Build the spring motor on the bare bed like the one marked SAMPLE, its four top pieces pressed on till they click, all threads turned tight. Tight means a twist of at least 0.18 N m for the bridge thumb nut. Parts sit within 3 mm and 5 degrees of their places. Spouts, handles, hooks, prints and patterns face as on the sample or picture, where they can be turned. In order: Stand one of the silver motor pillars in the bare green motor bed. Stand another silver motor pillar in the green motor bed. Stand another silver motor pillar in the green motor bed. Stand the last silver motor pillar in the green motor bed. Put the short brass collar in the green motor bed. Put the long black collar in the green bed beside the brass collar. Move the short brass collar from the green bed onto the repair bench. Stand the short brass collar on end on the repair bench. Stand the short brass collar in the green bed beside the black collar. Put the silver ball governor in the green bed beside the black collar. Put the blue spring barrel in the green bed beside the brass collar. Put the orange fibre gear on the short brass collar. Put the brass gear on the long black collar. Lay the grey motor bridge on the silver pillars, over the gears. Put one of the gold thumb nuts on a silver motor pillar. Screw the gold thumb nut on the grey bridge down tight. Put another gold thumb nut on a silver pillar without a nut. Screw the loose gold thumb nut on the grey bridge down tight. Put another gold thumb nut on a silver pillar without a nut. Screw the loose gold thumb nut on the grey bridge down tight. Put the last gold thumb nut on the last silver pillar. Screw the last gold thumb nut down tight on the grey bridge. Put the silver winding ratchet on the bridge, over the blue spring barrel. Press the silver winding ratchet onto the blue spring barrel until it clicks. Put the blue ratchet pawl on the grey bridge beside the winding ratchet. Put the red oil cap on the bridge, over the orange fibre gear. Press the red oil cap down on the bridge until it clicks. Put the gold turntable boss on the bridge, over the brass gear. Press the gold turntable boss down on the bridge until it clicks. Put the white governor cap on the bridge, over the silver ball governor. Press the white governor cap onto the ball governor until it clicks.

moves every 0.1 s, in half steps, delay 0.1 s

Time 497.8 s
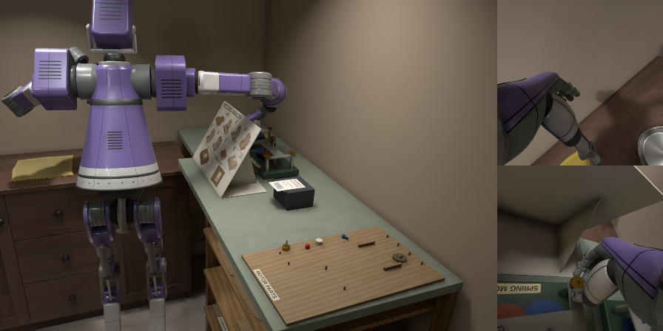C523 R509651688501600500403501524018t514531623i524565625m506564624r490542556e514578621 L325617709500600500518500402096t515512623i521394624m504394625r487393622e284605636

R500500500503590501500t503513497i499492498r500501500
R500500500501562502500t501506498i499496499m500498499
R500500500500528500500t500500499i500501500m500501500r500499500
R500502500500486500500t500499500m500501500r500499500
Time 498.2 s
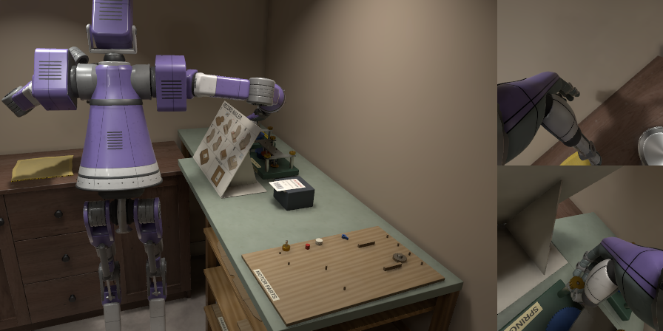C523 R509651688500600500435500576018t514531624i524565625m505563624r490543556e515578604 L325617709500600500518500402096t515512623i521394624m504394625r487393622e284605636

R500502500500448500500t500499500i500502500m500502500
R499502503500416500500
R499500503500400500500t500499500
R499500503498392501500
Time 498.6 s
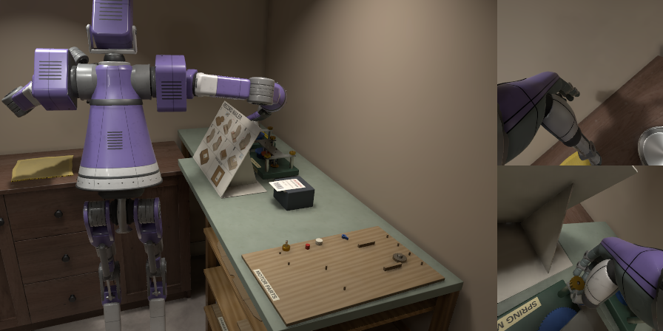C523 R509651688501600500416500554022t514529624i524567625m505566624r490542556e515579611 L325617709500600500518500402096t515512623i521394624m504394625r487393622e284605636

R499500503497392499500
R499500503499390498500t501499500r500500502
R498500501499392498500r500499503
R500500500497398499500e471490579
